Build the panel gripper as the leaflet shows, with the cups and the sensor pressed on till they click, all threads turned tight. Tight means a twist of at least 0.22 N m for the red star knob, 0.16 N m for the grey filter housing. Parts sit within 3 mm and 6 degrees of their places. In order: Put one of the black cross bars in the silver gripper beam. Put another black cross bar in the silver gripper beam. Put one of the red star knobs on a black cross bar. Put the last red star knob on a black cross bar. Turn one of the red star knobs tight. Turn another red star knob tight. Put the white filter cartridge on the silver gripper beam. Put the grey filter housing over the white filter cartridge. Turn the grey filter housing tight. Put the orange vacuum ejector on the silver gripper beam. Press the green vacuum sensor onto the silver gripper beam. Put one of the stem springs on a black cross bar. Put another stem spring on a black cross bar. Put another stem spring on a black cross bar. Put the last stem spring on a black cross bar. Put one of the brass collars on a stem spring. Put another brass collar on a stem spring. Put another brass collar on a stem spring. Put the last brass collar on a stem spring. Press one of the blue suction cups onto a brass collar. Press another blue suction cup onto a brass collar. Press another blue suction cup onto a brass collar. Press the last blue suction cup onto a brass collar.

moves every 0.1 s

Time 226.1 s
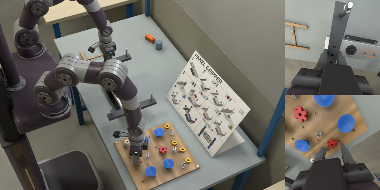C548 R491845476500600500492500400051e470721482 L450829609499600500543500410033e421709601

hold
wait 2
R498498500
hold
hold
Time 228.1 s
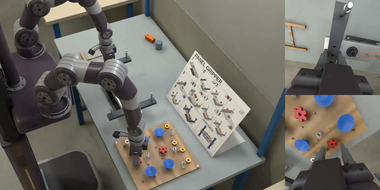C548 R490845476500600500492500400051e470721482 L450832609499600500543500410033e423712601

L498504500
L499503501
L499503501
L499504500
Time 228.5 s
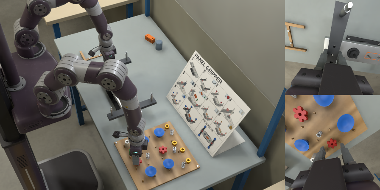C548 R490845476500600500492500400051e470721482 L450835609499600500543500410033e424714602

L499504500
L499504500
L498503501
L498503501
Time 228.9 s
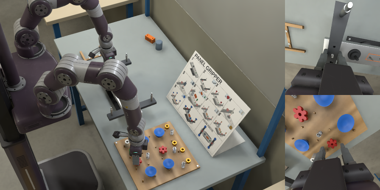C548 R490845476500600500492500400051e470721482 L450838609499600500543500410033e425716602

L498504500
L499504500
L499504500
L499503500
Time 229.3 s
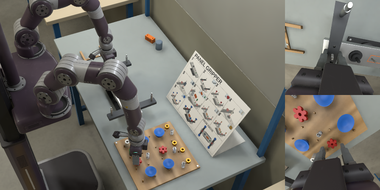C548 R490845476500600500492500400051e470721482 L450840609499600500543500410033e426718602

L499501500
hold
hold
L499501501500500500511
hold
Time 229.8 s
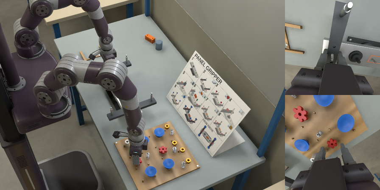C548 R490845476500600500492500400051e470721482 L450841609499600500543500410044e426718602

hold
hold
R499500500 L498496500
R499504501 L498490500
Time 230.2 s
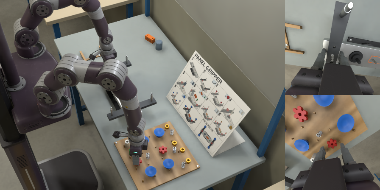C548 R490845476500600500492500400051e470721482 L450841609499600500543500410044e426718602

R499510501500499500500e501504500 L495482502e495484500
R499515501 L489473507
R499516501 L479471514
R499513501 L467475520
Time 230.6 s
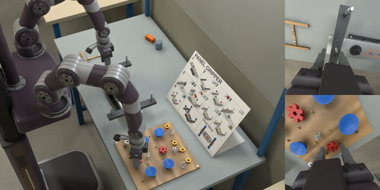C548 R491852476499600500493500400051e472726481 L446830612499600500543500410044e420709604

R499507501500500499460 L459482525
R498502500500500499460 L456488527
R498500500500500500460 L455491528
R499499501500500500490 L455493528
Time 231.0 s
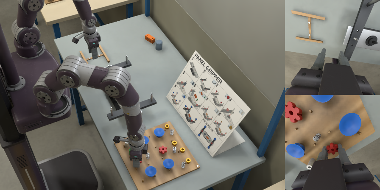C548 R490854476500600500493500400036e473728481 L428824623500600499543499410044e408701611

R499499501500500500490 L455494528500499501500
R499499500500500500490 L454493528
R499497500 L454493528
R499491500 L454493528
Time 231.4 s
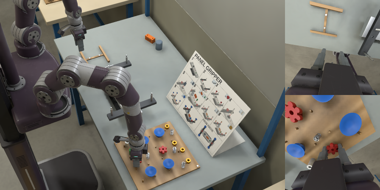C548 R490853476500600500493500400036e473728481 L409822635500600499544499410044e395698619

R499481501500498500500 L454493528
R498470504500496500500 L454494528
R495465514500493500500 L454493529
R491465527500490500500 L454493529
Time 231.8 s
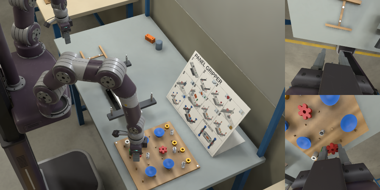C548 R490844478500600500497500400036e469718484 L393819645501600499544498410044e381696625

R488470539500489500500 L455495527
R486479546500489501500 L459497525501500501500
R484487550500490501500 L467500520
R484492551501490500500 L478504513
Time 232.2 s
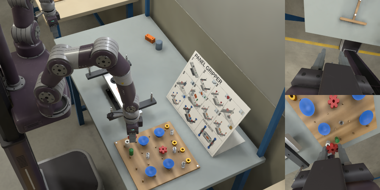C548 R485833495500600499513499401036e463708499 L376817656501600499544498410044e370696630

R484494551501490500500 L488505506
R484496551501491501500
R484496551502491501500 L499500500
R484496551502491500500
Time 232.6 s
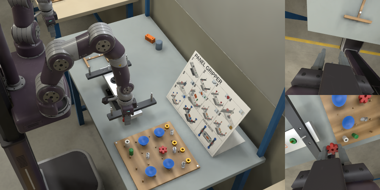C548 R478830520500600499528499404036e458706515 L372819659500600499544499410044e369698631

R484495551501491500500
R484495551501491501500
R484495552501491501500
R484496552501491500500
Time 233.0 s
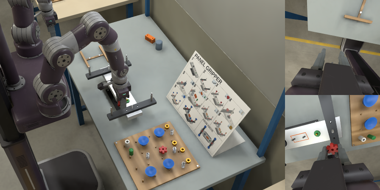C548 R471828542500600499541499409036e451705530 L372819659500600499544499410044e369698631

R484496551501491500500
R484495550502491501500
R484495551502491501500
R485495551501490501500
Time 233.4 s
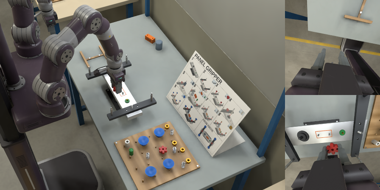C548 R464827565501600499553499415036e444706542 L372819659500600499544499410044e369698631

R485495551501490501500
R484495551501491500500
R484496551501491500500
R484496551501491500500
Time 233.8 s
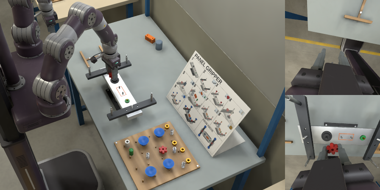C548 R458825587500600499565499424036e437710552 L372819659500600499544499410044e369698631

R485496550501491500500
R486498546501492500500
R488501537501493501500
R492505524501495501500
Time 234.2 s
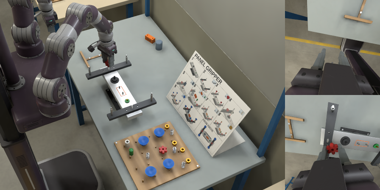C548 R452824607500600499573499432036e433717561 L372819659500600499544499410044e369698631

R496506512
hold
hold
hold
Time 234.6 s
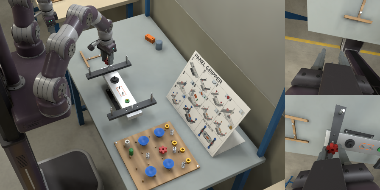C548 R451826610500600500575500433036e433720563 L372819659500600499544499410044e369698631

L499499499
hold
hold
R500499498
hold
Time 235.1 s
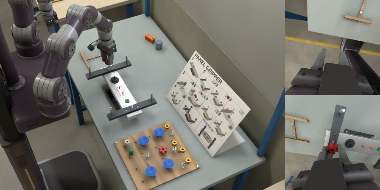C548 R451826610500600500575500433036e433720563 L371819659500600499544499410044e369698631

hold
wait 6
R500500499
R500502498
R500503498
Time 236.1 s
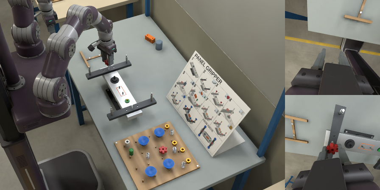C548 R451827610500600499575500433036e433720563 L371819659500600499544499410044e369698631

R500504498
R500504499
R500504499
R499504499
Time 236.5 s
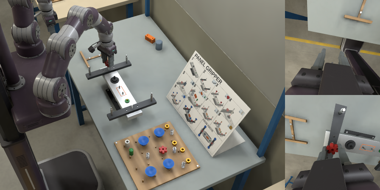C548 R452829610500600499575500433036e433722564 L371819659500600499544499410044e369698631

R499504499
R500504499
R500504499
R499504498
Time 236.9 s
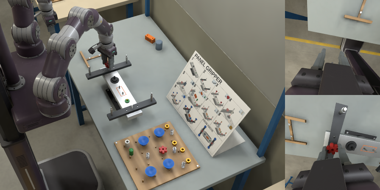C548 R452832610500600499574500433036e433724565 L371819659500600499544499410044e369698631

R499503498
R500503499
R500504499
R500503499
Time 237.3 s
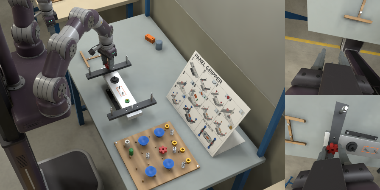C548 R452833610500600500575500433036e434725565 L371819659500600499544499410044e369698631

hold
hold
R500502499501507499500
R500502499501518499500
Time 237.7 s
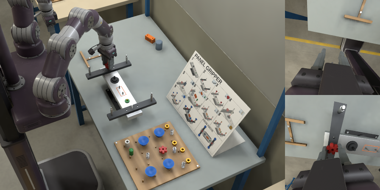C548 R452833610500600500569500428036e434725565 L371819659500600499544499410044e369698631

R500502499500533499500
R500502499500547500500
R500502499500554499500
R500502498500552499500
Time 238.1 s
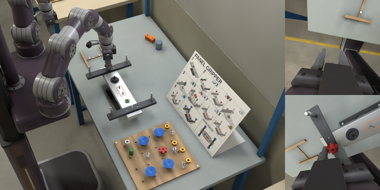C548 R451833610500600500517500401036e434725565 L371819659500600499544499410044e369698631

R500502498500537500500
R500502498500520500512
R500502498500508499500
hold
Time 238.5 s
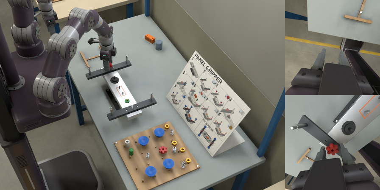C548 R452834610500600500480500402048e434725565 L371819659500600499544499410044e369698631

R499499498500501500500
R499498498
R500493499
R500488498500499500500
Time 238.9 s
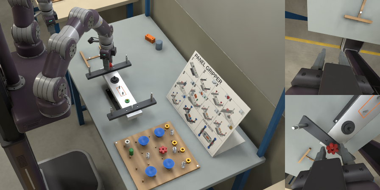C548 R452832610500600500480500402048e433724565 L371819659500600499544499410044e369698631

R502488495500495500500
R504490491500490499500
R508492484500486499500
R512495477500483500503
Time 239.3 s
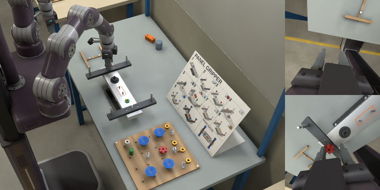C548 R454828605501600500496500400048e434720562 L371819659500600499544499410044e369698631

R514497474500482500500
R515498473500481500500
R515499472500481500500
R515500472500482500500
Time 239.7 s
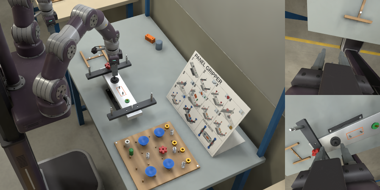C548 R461828593500600501525501403051e439715556 L371819659500600499544499410044e369698631

R515500471499482500500
R515499472499481500500
R515499472500481500500
R515500472500482500500
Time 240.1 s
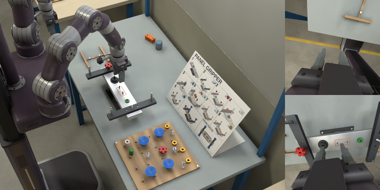C548 R468828582500600501551501414051e444713550 L371819659500600499544499410044e369698631

R515500471499482499500
R515500471499481499500
R515499472500481500500
R515499472500481500500
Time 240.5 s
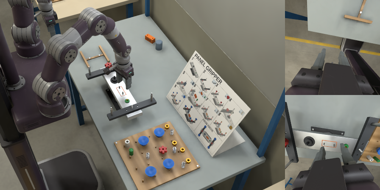C548 R474828571500600501571501429051e449711544 L371819659500600499544499410044e369698631

R515500472499481500500
R516500472499482500500
R516500471500482500500
R515500471500481499500
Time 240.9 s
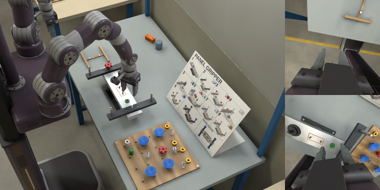C548 R482828558500600501589501455051e454710537 L372819659500600499544499410044e369698631

R515499472500481499500
R515499472500482500500
R515500472499482500500
R515500472499481499500
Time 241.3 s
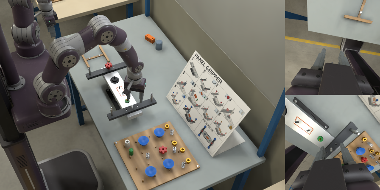C548 R489829546500600501598500482051e458710529 L372819659500600499544499410044e369698631

R515500472500481499500
R515500471500481500500
R515500471500482500500
R516500472499482500500
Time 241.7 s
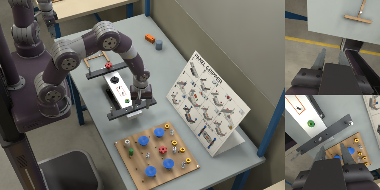C548 R496829534499600502600500510051e463710521 L371819659500600499544499410044e369698631

R516500472499481499500
R515499472500481499500
R515499472500481499500
R515500472500482500500
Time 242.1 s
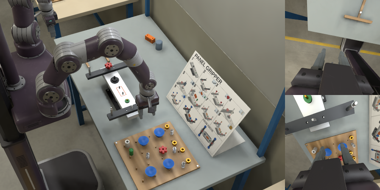C548 R503829522500600501592500538051e466712514 L371819659500600499544499410044e369698631

R515500472499482500500
R516500472499481499500
R515501472500481499500
R515502472500482500500
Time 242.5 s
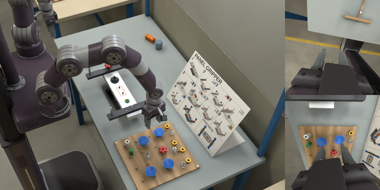C548 R510830510499600501578500562051e470714506 L372819659500600499544499410044e369698631

R515504472500482500500
R515507473500481499500
R515511473499481499500
R515516473499482499500
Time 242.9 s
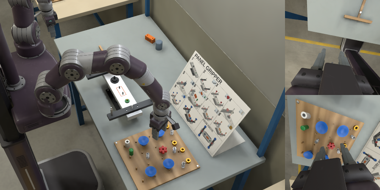C548 R516833500499600501560500580051e474719499 L372819659500600499544499410044e369698631

R512524477500484500500
R509529482500487500500
R506525489500492499500
R502517496
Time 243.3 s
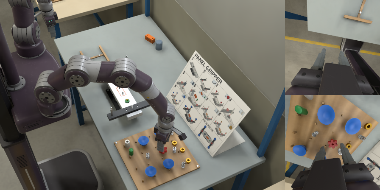C548 R520844492498600501544500590051e479730494 L372819659500600499544499410044e369698631

R499508499499499499500
hold
hold
hold
hold
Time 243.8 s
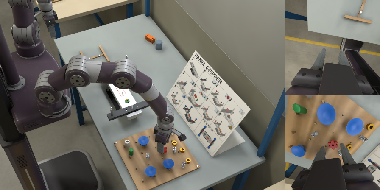C548 R520846492499600500543500590051e479732494 L372819659500600499544499410044e369698631

R500504500
R500508500500501499500
R499513500
R499516500500501499500
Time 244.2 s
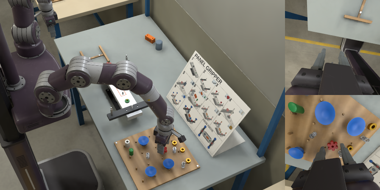C548 R520850492500600500544500590051e480735494 L372819659500600499544499410044e369698631

R499514500
R499509500
R500504500
hold
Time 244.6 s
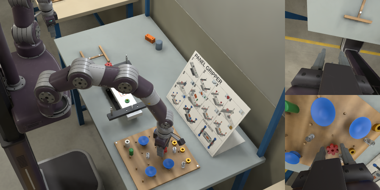C548 R520854492500600500544500590051e481739495 L372819659500600499544499410044e369698631

hold
R499499499500500500460
R499499499500500500460
R499499500500500500460
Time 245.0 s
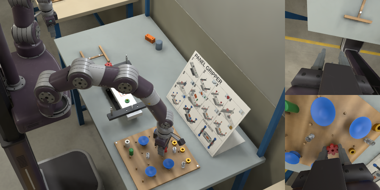C548 R520854492500600500544500590036e481739494 L372819659500600499544499410044e369698631

R499499500500500500490
R499498500500500500490
R499493499501500499490
R498486501
R493479508500496500500
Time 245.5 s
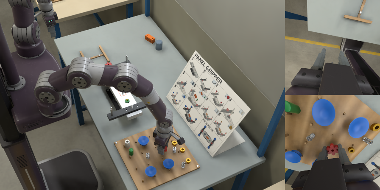C548 R520852492501600501544499590036e480736494 L372819659500600499544499410044e369698631

R486475518500491501500
R478475529500488501500
R472477537500487501500
R470479540500486501500
